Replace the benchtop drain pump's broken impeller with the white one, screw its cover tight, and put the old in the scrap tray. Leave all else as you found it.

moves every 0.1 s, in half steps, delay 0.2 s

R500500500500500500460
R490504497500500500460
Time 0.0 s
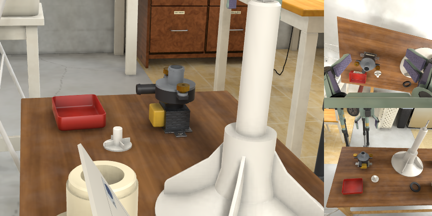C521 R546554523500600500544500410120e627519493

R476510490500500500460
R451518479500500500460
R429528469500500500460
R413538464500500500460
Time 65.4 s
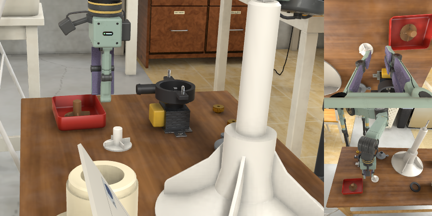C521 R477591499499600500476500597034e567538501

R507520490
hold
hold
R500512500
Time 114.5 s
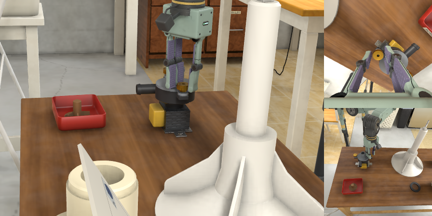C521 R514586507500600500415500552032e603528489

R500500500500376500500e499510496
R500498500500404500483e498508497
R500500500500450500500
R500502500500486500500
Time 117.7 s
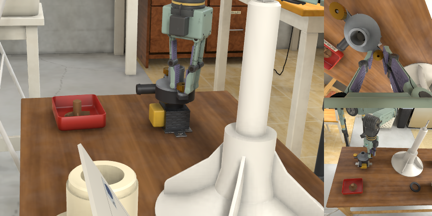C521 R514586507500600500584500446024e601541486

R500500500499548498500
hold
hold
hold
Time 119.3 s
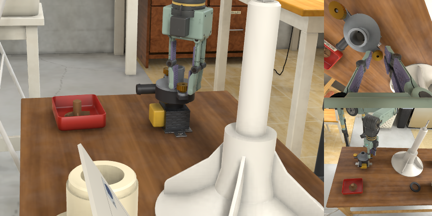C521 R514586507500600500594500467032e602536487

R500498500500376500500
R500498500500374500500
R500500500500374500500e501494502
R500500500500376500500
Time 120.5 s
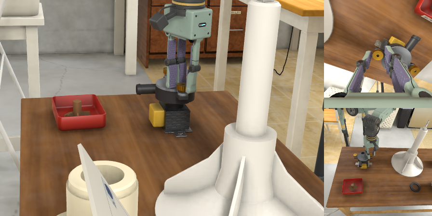C521 R514586507500600500429500570032e603527490

R500498500500376500500e500500500
R500500500500378500500
R500502500500404500483e499486506
R500500500500448500500
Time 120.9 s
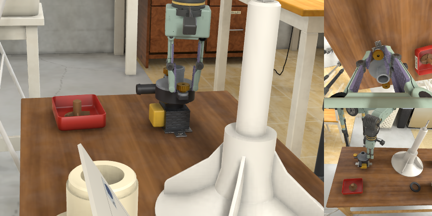C521 R514586507500600500401500488032e603528489

hold
hold
hold
hold
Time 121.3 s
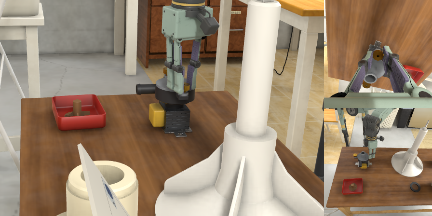C521 R514586507500600500416500446025e603526490

hold
hold
R500500500500526500500
R500500500500574500500
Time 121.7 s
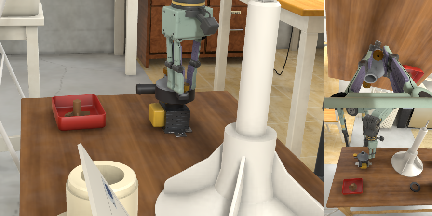C521 R514586507500600500415500447024e603526490

R500500500500610500500
R500500500500622500500
R500500500500622500500
R500500500500624500500
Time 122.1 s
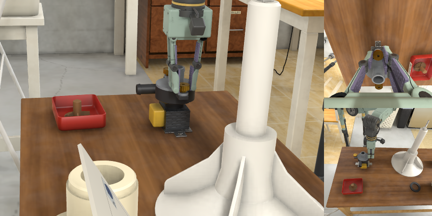C521 R514586507500600500400500490024e603529489

R500500500500624500500
R500500500500622500500
R500500500500626500500
R500500500500626500500e495532493
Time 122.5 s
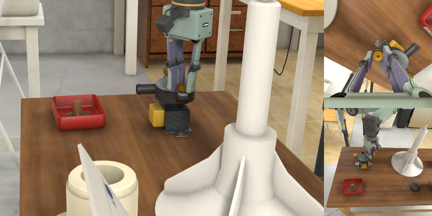C521 R514586507500600500429500571024e602535487

R500500500500624500500
R500500500500624500500e500500500
R501500502500622500500
R501500502500624500500
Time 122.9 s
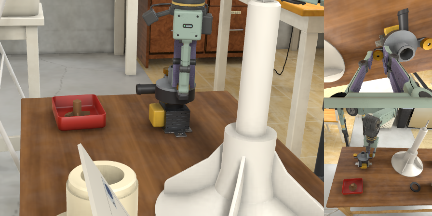C521 R514586507500600500512500599024e601541486

R501500502500624500500e500498500
R501500502500622500500e504484502
R501500502500622500500
R501500502500624500500
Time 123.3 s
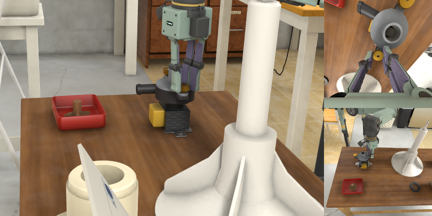C521 R514586507500600500585500552024e601541486

R501500502500626500500e503496500
R501500502500626500500e504488502
R501500502500624500500
R501500502500622500500
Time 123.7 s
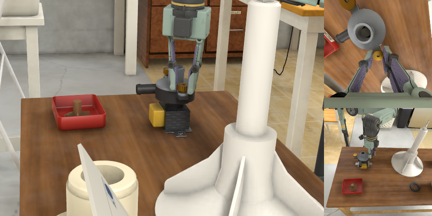C521 R514586507500600500594500466024e601540486

R501500502500596500500
R501500502500550500500
hold
hold
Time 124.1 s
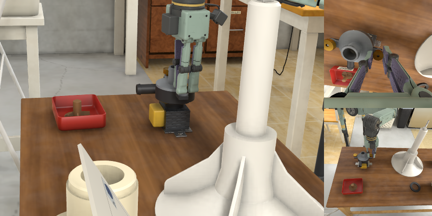C521 R514586507500600500539500408024e600542486

hold
R502500499500500500510
R502500499500500500508
R500500500
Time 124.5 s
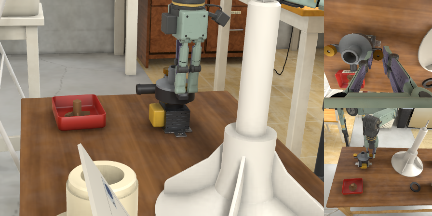C521 R514586507500600500533500406024e600543486

hold
R500500500500472500500
R500500500500424500500
R500500500500390500500
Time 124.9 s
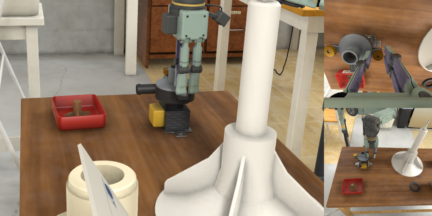C521 R514586507500600500533500405032e600543486

R500500500500376500500
R500498500500376500500
R500500500500376500500
R500500500500376500500
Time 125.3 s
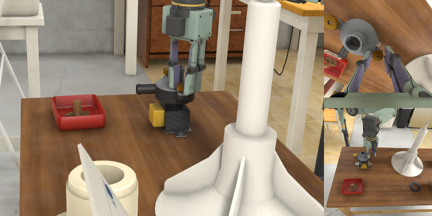C521 R514586507500600500585500447032e601539487

R500500500501376502500
R502498499501376502500
R500500500500376500500
R500500500500378500500
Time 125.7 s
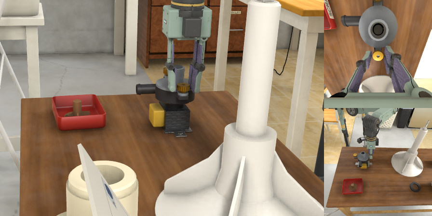C521 R514586507500600500594500534032e602534488

R500500500500378500500e501486504
R500500500500378500500e501496502
R500500500500376500500
R500500500500376500500e500500500
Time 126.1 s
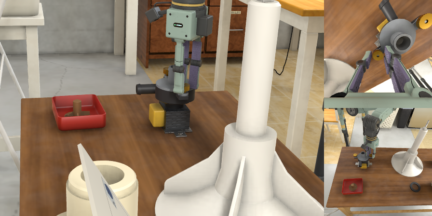C521 R514586507500600500532500595032e603528489

R500498500500376500500
R500500500500378500500e499504498
R500498500500376500500e499504498
R500502500500376500500e502502499
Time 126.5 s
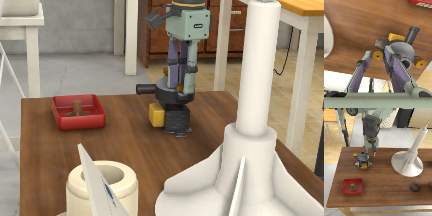C521 R514586507500600500446500584032e603527490

R500500500500378500500e499504498
R500500500500376500500
R500500500500376500500e500500500
R500500500499402498483e498510497
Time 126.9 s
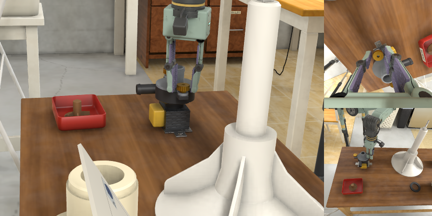C521 R514586507500600500401500511032e603528489

R500500500500452500500
R500500500
hold
hold
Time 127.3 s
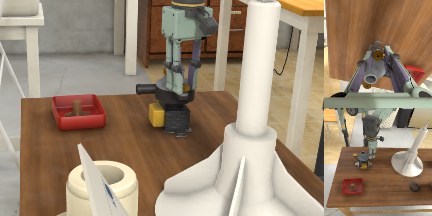C521 R514586507500600500415500447025e603528489

hold
hold
hold
R500500500500526500500
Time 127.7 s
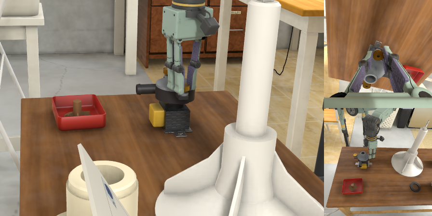C521 R514586507500600500415500447024e603528489

R500500500500574500500
R500500500500612500500
R500500500500624500500
R500500500500622500500
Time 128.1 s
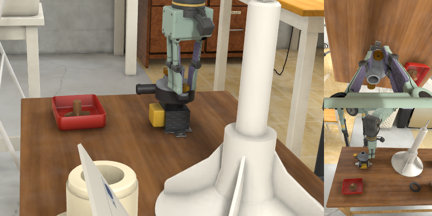C521 R514586507500600500405500467024e603530489

R500500500500624500500e493534493
R501500502500622500500
R501500502500624500500
R501500502500626500500
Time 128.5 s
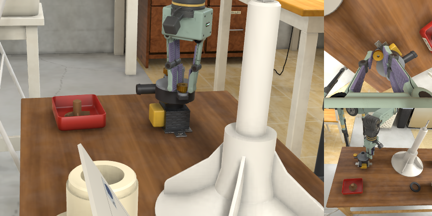C521 R514586507500600500416500554024e602536487

R501500502500626500500e497504500
R501500502500624500500e501492502
R501500502500624500500
R501500502500620500500
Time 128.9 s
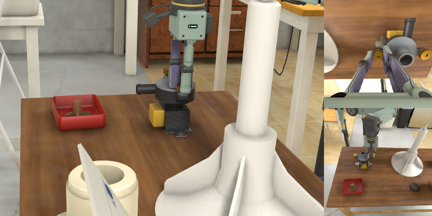C521 R514586507500600500490500599024e601540486

R501500502500622500500e498494501
R501500502500626500500
R501500502500626500500
R503500500500622500500e497506500
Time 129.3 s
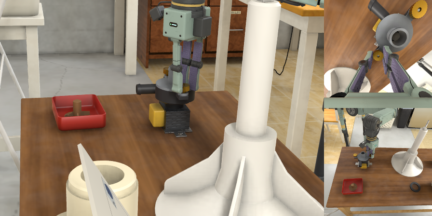C521 R514586507500600500570500571024e601541486

R503500500500622500500e504486502
R503500500500622500500
R502500499500624500500
R500500500500624500500e500500500
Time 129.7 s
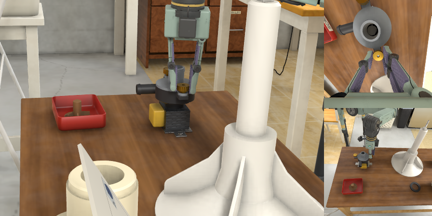C521 R514586507500600500599500489024e601541486

R500500500500624500500e504484502
R500500500500598500500
R500500500500550500500
R500500500500516500500
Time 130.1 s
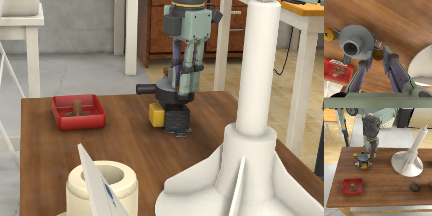C521 R514587507500600500553500415025e601540486

hold
hold
R500500500500502500510
hold
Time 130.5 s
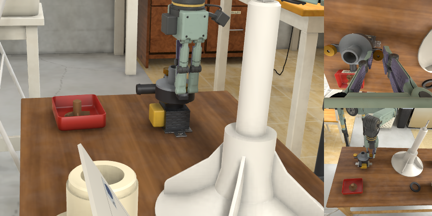C521 R514587507500600500534500406024e601540486

hold
hold
R500492500
R500478500
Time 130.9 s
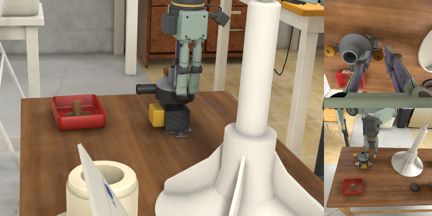C521 R514587507500600500533500406034e601540486

R500464500500500500540
R500456500500500500540
R506452505500500500540
R518446512500500500540
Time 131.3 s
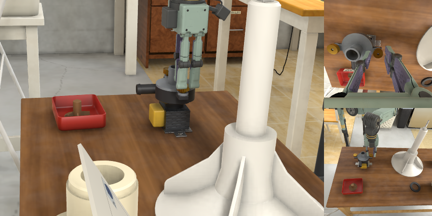C521 R514582507500600500533500406035e601538487

R536442523
R553432533
R562432539
R562436539
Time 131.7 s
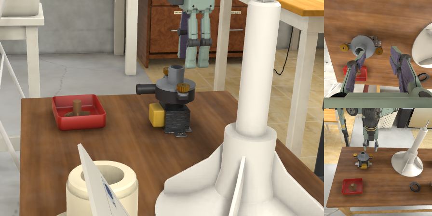C521 R518571510500600500533500406065e603533488

R552452534
R537466525
R522482514
R509492506
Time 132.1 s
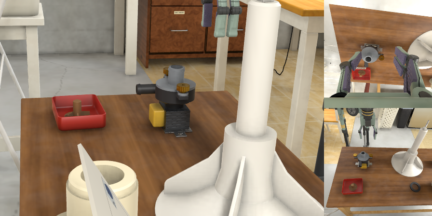C521 R530558518499600500533500406080e611527489

hold
hold
hold
hold
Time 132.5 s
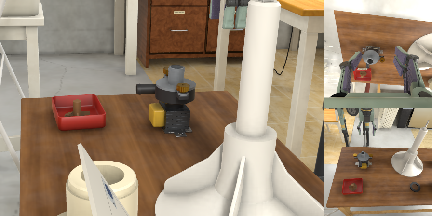C521 R533556519500600500533500406080e613526489

hold
hold
hold
hold
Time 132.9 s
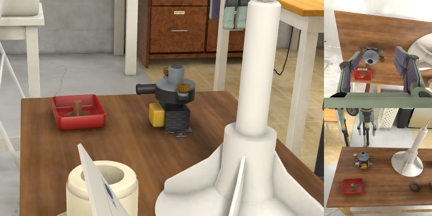C521 R533556519500600500533500406080e613526489

hold
hold
